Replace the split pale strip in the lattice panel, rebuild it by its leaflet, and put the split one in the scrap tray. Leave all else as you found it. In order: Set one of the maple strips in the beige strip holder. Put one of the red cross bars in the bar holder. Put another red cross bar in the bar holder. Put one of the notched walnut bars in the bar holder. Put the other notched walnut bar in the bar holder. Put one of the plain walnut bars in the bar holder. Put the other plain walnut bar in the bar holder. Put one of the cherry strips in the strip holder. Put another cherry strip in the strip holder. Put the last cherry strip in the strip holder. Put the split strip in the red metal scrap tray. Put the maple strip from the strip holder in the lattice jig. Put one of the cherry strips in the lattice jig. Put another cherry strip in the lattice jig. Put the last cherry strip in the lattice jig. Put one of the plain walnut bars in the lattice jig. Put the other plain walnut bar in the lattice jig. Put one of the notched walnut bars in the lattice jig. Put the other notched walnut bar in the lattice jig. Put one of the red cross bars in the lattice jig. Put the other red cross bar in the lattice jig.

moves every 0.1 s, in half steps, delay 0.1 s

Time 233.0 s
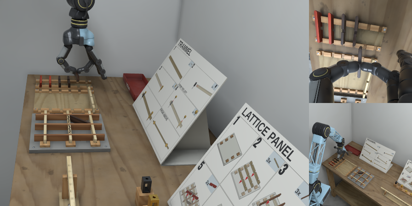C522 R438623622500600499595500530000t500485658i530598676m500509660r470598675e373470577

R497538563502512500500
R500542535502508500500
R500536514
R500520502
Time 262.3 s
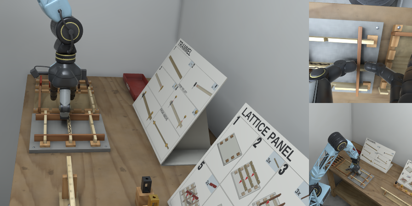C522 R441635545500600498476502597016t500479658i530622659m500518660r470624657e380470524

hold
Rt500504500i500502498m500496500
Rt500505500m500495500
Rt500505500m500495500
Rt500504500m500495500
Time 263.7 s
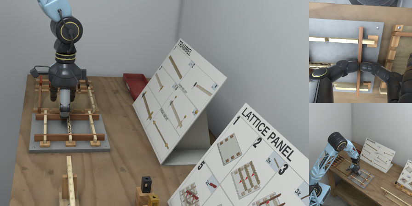C522 R441635545500600498476502597001t500484658i530619662m500509659r470618662e380470523

R498478500i500497502m500493497r500495504
R500478502t500506497i500497502m500492496r500498501
R500478502i500494504m500491495r500501499
R500480500t500507497i500493505m500490495r500499500
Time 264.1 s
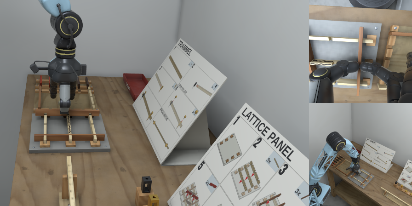C522 R441630545500600498476502597001t500485658i530615665m500509660r470612668e376468523

R500482498t500507496i500493505m500490494r500495503
R500486498t500508496i500493504m500489494r500493504
R500492500m500488492r500492505
Rt500509495i500496502m500487492r500492504
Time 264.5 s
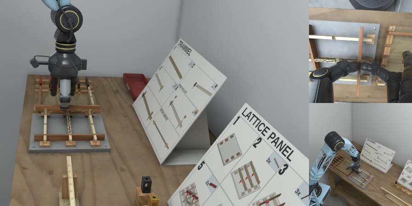C522 R441626545500600498476502597001t500485658i530607670m500509660r470608669e374466523

Ri500494503m500486492r500492504
Ri500493504r500494503
R498494502500502500500i500493503r500495503
R497484505500504500500
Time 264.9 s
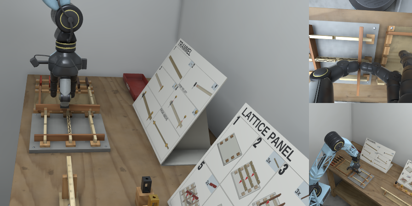C522 R441626545500600498476502597000t500485659i530600674m500509660r470599674e373466523

R496482511500510500500i500497501r500497501
R491488518500520500500
R488496526500528500500
R485498531500532500500
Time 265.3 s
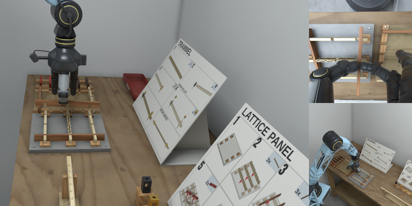C522 R440623547500600498484502599000t500485659i530596676m500509660r470595676e371464525

R485498533500534500500
R484500535500536500500
R483500533500536500500
R483500533500536500500
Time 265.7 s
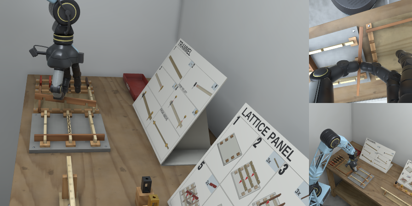C522 R437623554500600498510502600000t500485659i530595676m500509660r470595676e370463532

R483498533502536500500
R484498535502536500500
R483500533500536500500
R483500533500536502500
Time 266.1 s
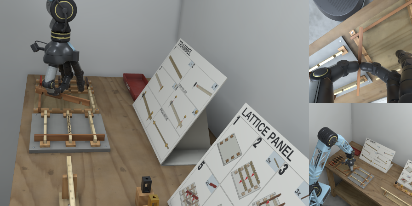C522 R433623561500600499536501593000t500485659i530595676m500509660r470595676e368461538

R483500533500534502500
R483500533500534500500
R484500535502536500500
R484498535502536500500
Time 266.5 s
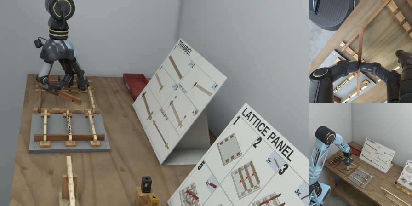C522 R429623570499600499563501578000t500485659i530595676m500509660r470595676e366460545

R483498533500536500500
R483500533500536500500
R484500535500536500500
R485500533500536500500
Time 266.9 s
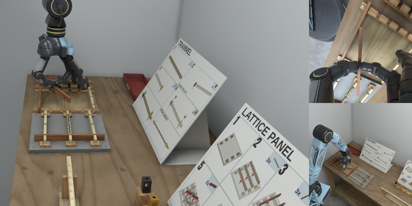C522 R426623577499600500582501558000t500485659i530595676m500509660r470595676e364460551

R483500533500534500500
R483500533500534500500
R485512531500532498500
R488532524500526498500
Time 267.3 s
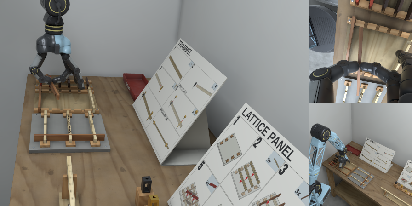C522 R423623584499600500593501538000t500485659i530595676m500509660r470595676e363460555

R491542518502518500500
R497538509
R498524502500502500500
R500510500
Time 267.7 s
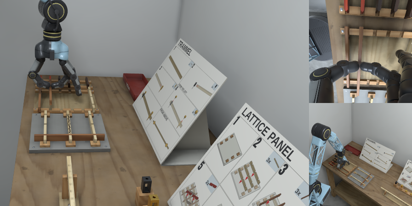C522 R421630587500600500597500524000t500485659i530595676m500509660r470595676e367463560

R500502500
hold
hold
R500504500500500502500
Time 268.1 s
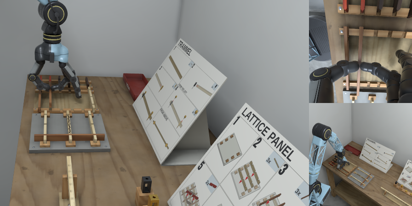C522 R421632587500600500597500524000t500485659i530595676m500509660r470595676e368463561

R502510500501500504500
R502514500501500504500
R500514500
R500512500500500502500
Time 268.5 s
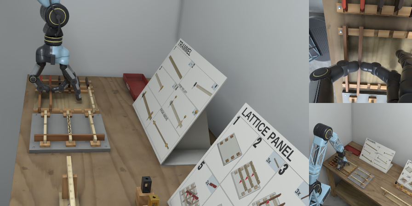C522 R421634587497600500597502524000t500485659i530595676m500509660r470595676e372465561

R500510500
R500506500
hold
hold
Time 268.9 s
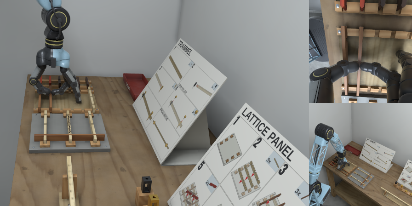C522 R421636588497600500597503524000t500485659i530595676m500509660r470595676e373466561

hold
Rt500507496m500489493
Rt500502499m500496498
Rt500499500m500501500
hold
Rt500498500
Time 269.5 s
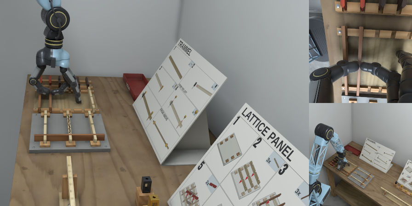C522 R421636587497600500597503524001t500485659i530595676m500509660r470595676e373466561

Rt500497500i500508496m500504500r500508496
Rt500495500i500516491m500508500r500519490
Rt500495499i500517490m500508500r500520488
Rt500497499i500516490m500506500r500518488
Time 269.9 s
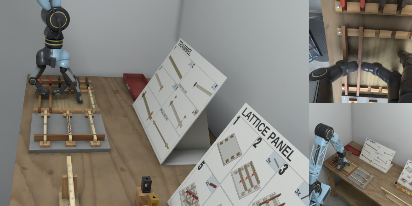C522 R421636587497600500597503524007t500482659i530602672m500513660r470603672e373466561

Ri500512491r500512490
Ri500510492r500509493
Ri500507494
Ri500505496
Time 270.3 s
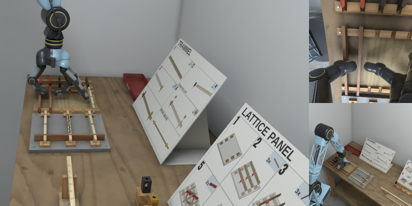C522 R421636587497600500597503524015t500479658i530619661m500518660r470622659e373466561

hold
R500498500
R500486500
R501472496
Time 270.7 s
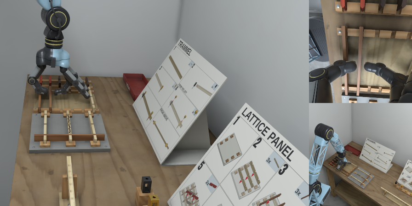C522 R421635587497600500597503524016t500479658i530624657m500518660r470624657e373466561

R505458485500492500500
R511450472500482500500
R516462454500474500500r500500499
R520482442500468500500
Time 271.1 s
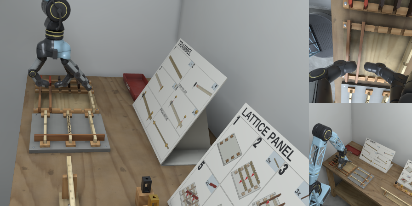C522 R423626583497600500595503532016t500479658i530624657m500518660r470624657e367462557

R524496437500464500500r500501499
R524498437500464500500
R522498437500464498500
R524500437500464498500
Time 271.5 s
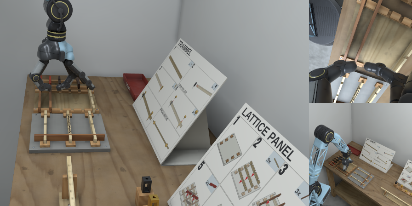C522 R428625568498600500581502559016t500479658i530624657m500518660r470625656e367461546

R524500437500464500500
R524500437500464500500e511504456
R524500437500464498500e509506456
R522500437500464498500e507506458
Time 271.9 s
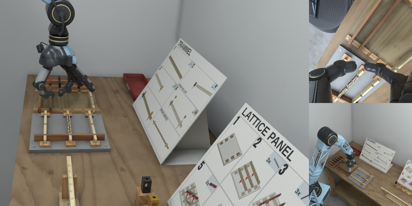C522 R433625556498600499564501577016t500479658i530624657m500518660r470625657e369462539

R522500439500464500500e507506460
R524500437500464500500e507508458
R524500437500464498500e507508456
R522500437500466498500
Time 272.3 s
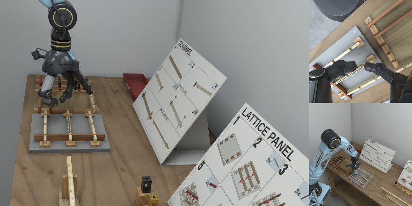C522 R438625543499600499540501591016t500479658i530624657m500518660r470625657e370463530

R522500439500464500500
R524500437500464500500
R524500437500464500500
R522500437500466500500
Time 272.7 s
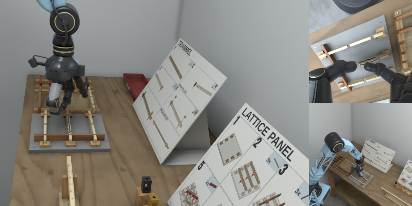C522 R443625529499600500514501599016t500479658i530624657m500518660r470625657e371465520

R524500439500464498500
R522502439500464498500
R519504444500468500500
R518508452500474500500
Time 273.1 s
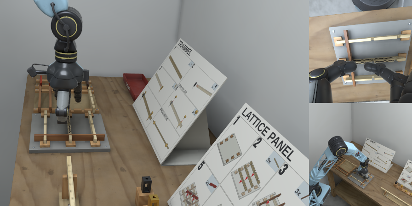C522 R448625514500600500485500599016t500479658i530624657m500518660r470625657e372469508

R513516469500484500500
R505524485500492500500
R501518496
hold
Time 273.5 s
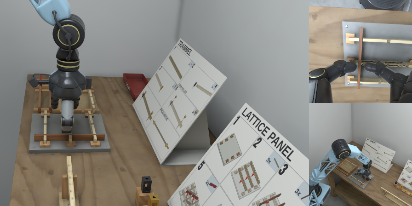C522 R450629510499600500476500597016t500479658i530624657m500518660r470625657e375471504

hold
hold
R500510500498500498500
R500520500498498498500
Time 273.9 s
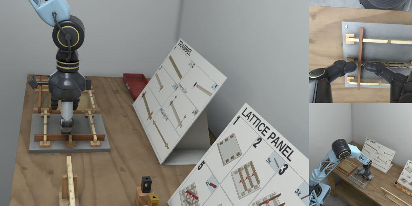C522 R449629510500600500477500597016t500479658i530624657m500518660r470625657e375472504

R500524500498498498500
R500522498
R498514500
hold
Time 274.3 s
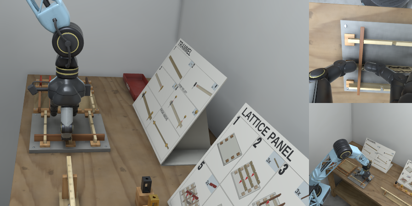C522 R450634510501600499476502597016t500479658i530624657m500518660r470625657e378474504

hold
hold
Rt500503500m500496500
Rt500505500m500495500
Rm500495500
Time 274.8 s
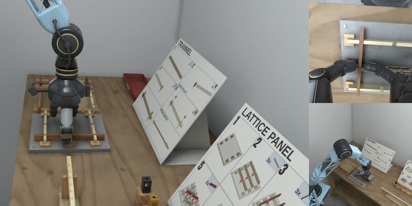C522 R449635510501600498476502597013t500480658i530624657m500517660r470625657e378474504

Rt500504500m500495500
Rt500503500m500495500
Rt500503500m500495500
Rt500504500m500495500
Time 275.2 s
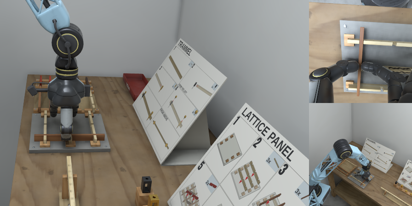C522 R449635510501600498476502597002t500485658i530624657m500510660r470625657e378474504

Rt500504500m500499500
Rt500501499i500499501m500497498r500499501
Rt500504496i500495504m500491494r500494506
R500496500t500506495i500493506m500487492r500493506
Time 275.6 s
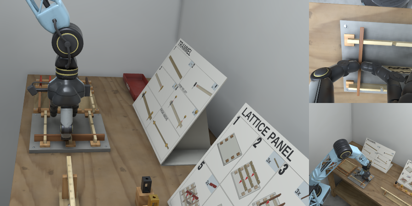C522 R449634510501600498476502597001t500486658i530624657m500510660r470624657e378474504

R500488500t500507495i500492506m500487492r500493506
R500482500t500508495i500492506m500486492r500492506
R502480500i500492506r500492506
R502480500i500492505r500492506
